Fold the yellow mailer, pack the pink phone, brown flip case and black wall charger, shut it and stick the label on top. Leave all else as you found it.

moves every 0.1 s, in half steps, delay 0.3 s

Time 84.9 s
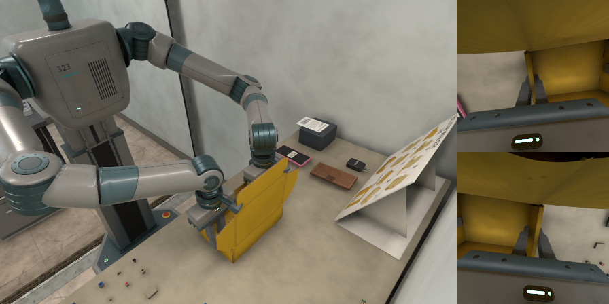C537 R478673376501600500427501431022e399583352 L516674412501600500427500431009e507609497

R494498499499500503493
R498498501498500501495
R498498501500500500495
R498498501500500500500
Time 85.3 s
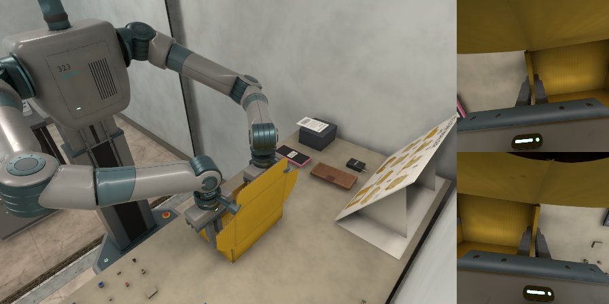C537 R477672375501600500427501432010e397583350 L516674412501600500427500431009e507609497

hold
L496516501501500502510
R499500503 L496506498501500502507
L498484494500500500509
L498470497
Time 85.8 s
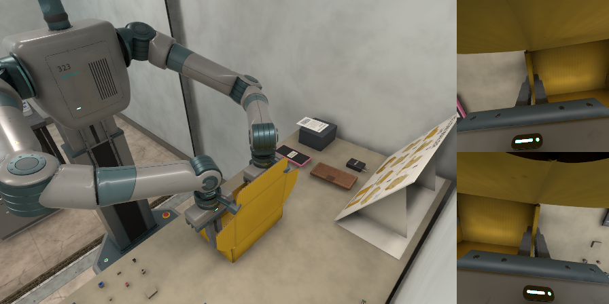C537 R476672375500600500427500432009e398583351 L516674412501600500427500431009e507609497

L497472499
L497460499
L497438499
L497410499
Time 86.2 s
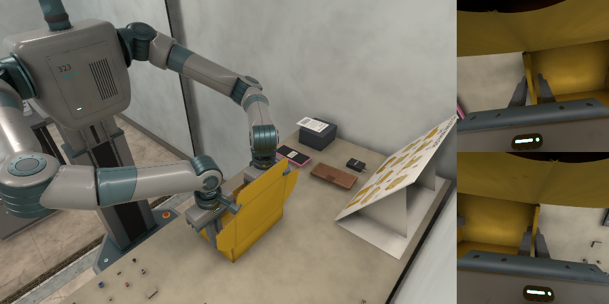C537 R477672375500600500427500432009e398582350 L515674411500600500427500431028e507609496

L494394499497502499500
L479398485484516494500
L453416471469530489500
L423444462459540484500e506508546
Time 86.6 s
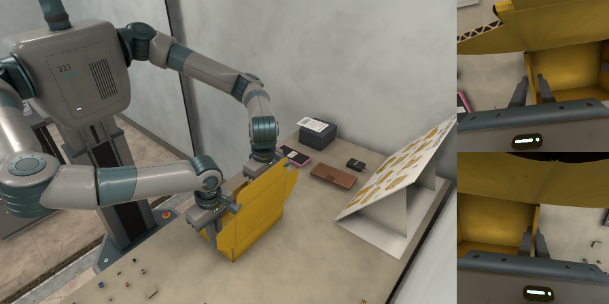C537 R477672375500600500427500432009e398582351 L515666411500600500427500432028e508606496

L398468457452546481493e499524550
L382484455449548481500
L374492453447548482492
L380496447446548483500
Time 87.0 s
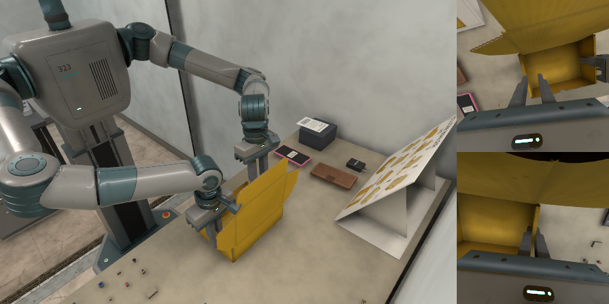C537 R477672375500600500427500432009e398582351 L510652408504599487419496441028e510603500

L386498438446548483495
L396500432446550483500
L404502429447548482494
L416506433453542483500
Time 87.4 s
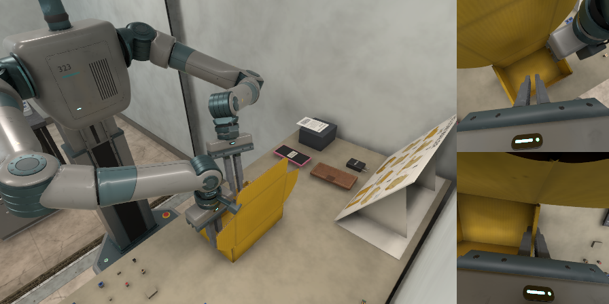C537 R477672375500600500427500432009e398582351 L492650400508591459406492465013e509609507

L426510438460536486500
L443522449473524491500
L459532460
L476534475
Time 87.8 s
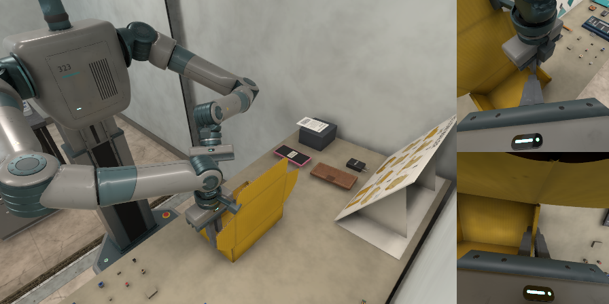C537 R477672375500600500427500432009e398582351 L477651390502575434400496492000e504618511

L488532486
R497508502 L495528496
R495518503 L500526500
R494522502 L501530504
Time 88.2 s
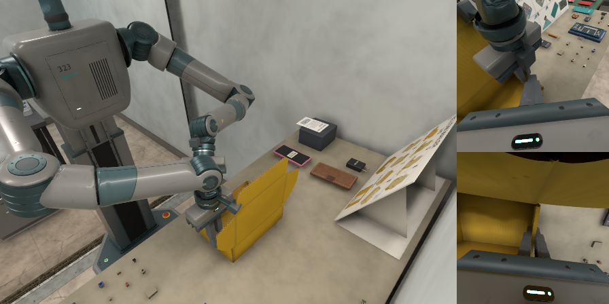C537 R477672375500600500427500432009e398582351 L470655383497567426400500503000e500625511

R494526502498500501500 L503538505
R493528500498500504500 L504546507
L507552507
R492526498498500504500 L505554508
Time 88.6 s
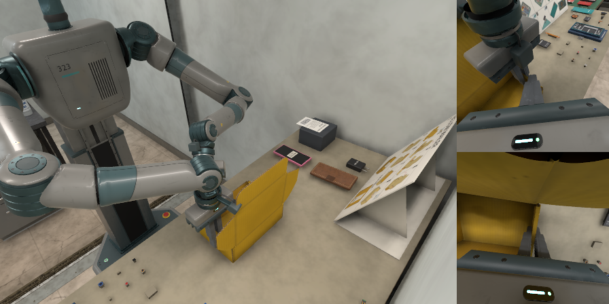C537 R477672375500600500427500432009e398583351 L469657382497566425400500504000e499626511

L505554508
R492524498498500504500
hold
hold
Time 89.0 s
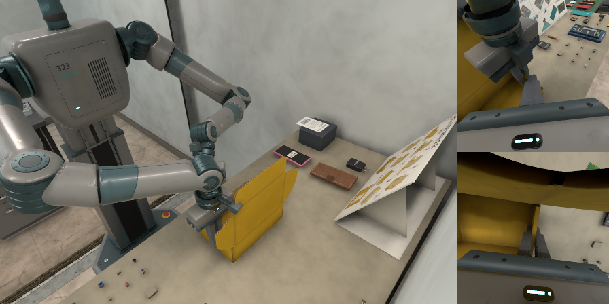C537 R477673375500600499427499431009e399583352 L470657382497563422400500504000e498628513

R494512502498500504510 L496526505e506492487
R498500504498500504519 L495498508e513480484
R505486504 L495474515e520470487
R503470505 L501454528509500499500
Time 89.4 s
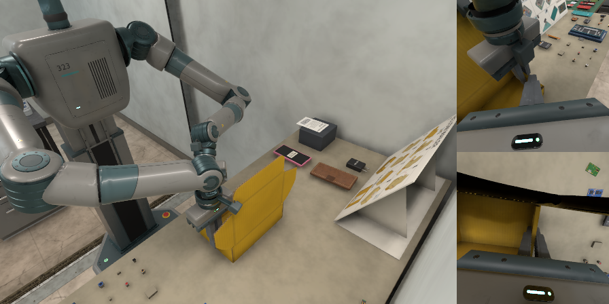C537 R477673375500600498427499431009e399583352 L470658382498562422400500504000e498628514

R497454507 L521446558
R495434503 L545452588
R496410501 L568468611503498501500
R496396501 L581476621506496501500
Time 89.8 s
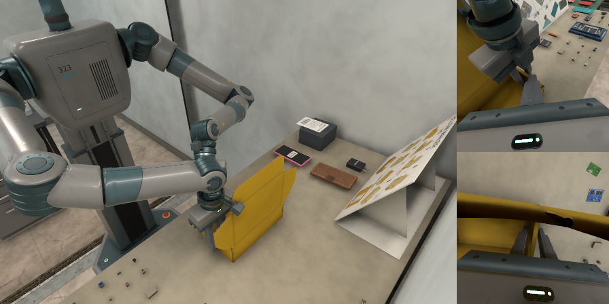C537 R477674375498600498427497432028e400583352 L471656383497566425400499503000e500625513

R493400500 L594486625515488505500
R484418498 L602490624522482507500
R473436491 L612498620528476510500
R465446487503504501500 L618502619531474511500
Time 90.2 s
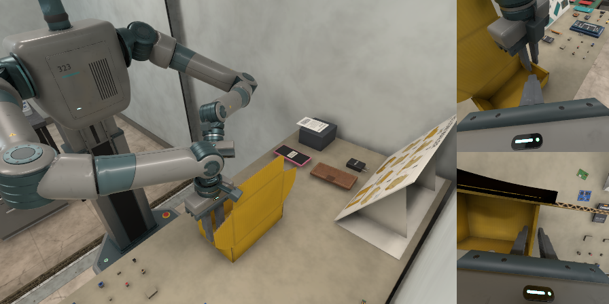C537 R477662375498600497427497432028e399576350 L479650399498567426400500502000e505616528

R460454483508520497500 L622506618534472511500
R458458480514540496500e446484461 L624506617534472511500e509430561
R455462479520556494500e432490454 L624506617534472511500e507436551
R454462477523564492497 L621506617534472511517e504444543
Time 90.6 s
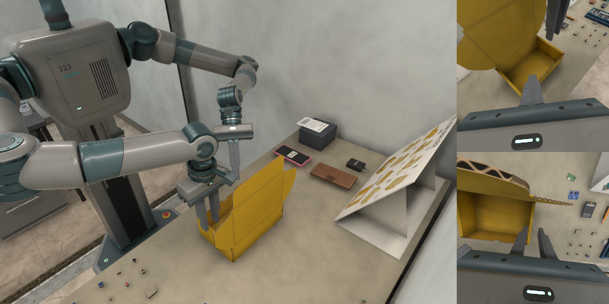C537 R474650374498600498427497432028e396569347 L497649418502576435401495491000e508604545

R453464476525566491500 L618506614533472510500e502454532
R453464476525566491500 L612506613533470510519
R453464476526566493500 L605508613533470510500
R453464478526566493497 L596508611534470511517
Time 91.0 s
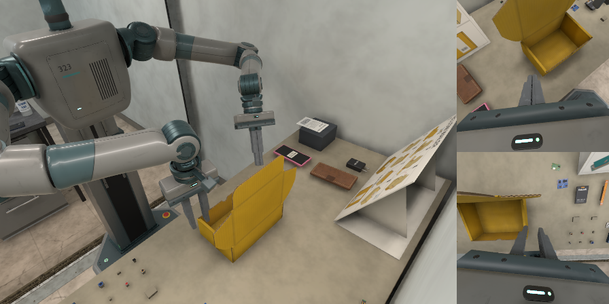C537 R468644371502600506412504452025e386566340 L517650436506587450404492475015e509594555

R454464477526566493500 L589508607534472511500
R454464477525566491500 L580510601534472511517
R453462476525566491500 L571518590533472510500
R456464476525564491500 L560528578533472510517
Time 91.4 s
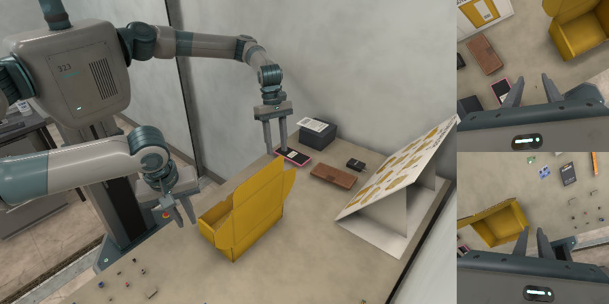C537 R462639368510598516402512483022e371566333 L532651452507593465409492460048e509588559

R466474484517546494500 L545540559533472510500
R480484491511526495497 L533546543531472511507
R491494497504510499497 L521544529524480508500
L513538520
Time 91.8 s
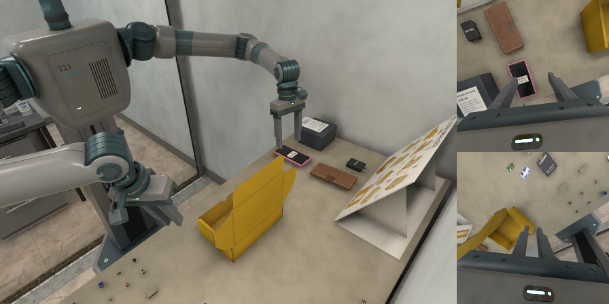C537 R455633364522595523404517521022e355567328 L545654468504598483416494446082e510587558

L508524512507494500500
hold
hold
L496498501
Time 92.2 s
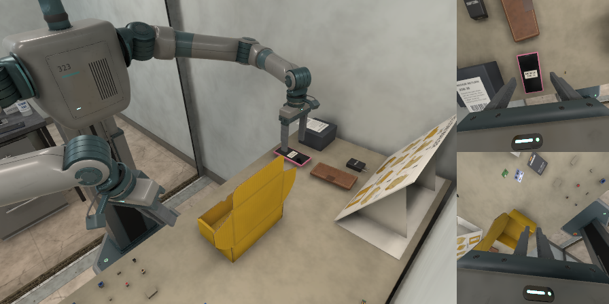C537 R452631363528593525409517537019e350568326 L551661475499600499425499434092e512589551

hold
hold
hold
hold
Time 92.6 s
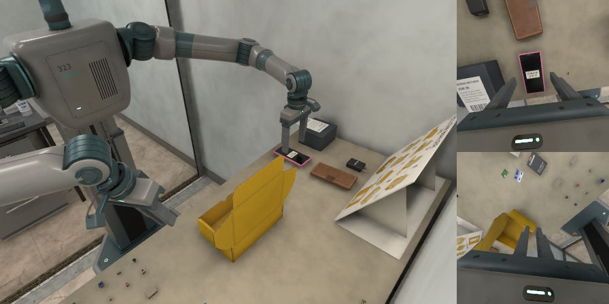C537 R452631363527593525409517537019e350567326 L552663476500600500426500433092e511590551

hold
hold
R497500499
R496500498
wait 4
